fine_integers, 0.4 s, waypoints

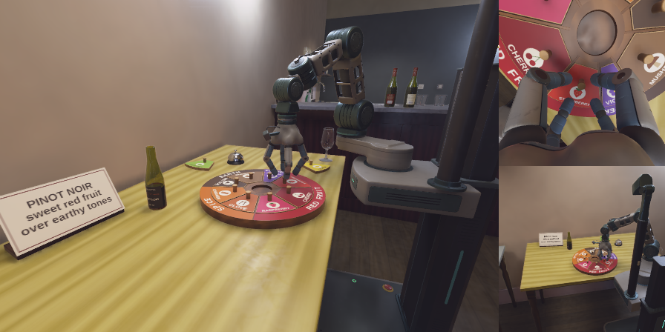R 400 171 73, -1 -1 -100, 31 -95 0, 52, tips 0 -35 158, 33 0 158, 0 35 157, -34 0 158. Base. Camera 273 949 342, 30 -90 -31, -95 -31 0
39981,17115,7338,30975,4866,-183,5160,0,-3528,15768,3304,0,15785,0,3532,15749,-3364,0,15770,0,0,0

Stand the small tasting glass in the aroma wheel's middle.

39545,3449,16419,29859,9526,-156,9503,0,-5728,15768,5733,0,15760,0,5688,15768,-5691,0,15778,12,0,-1
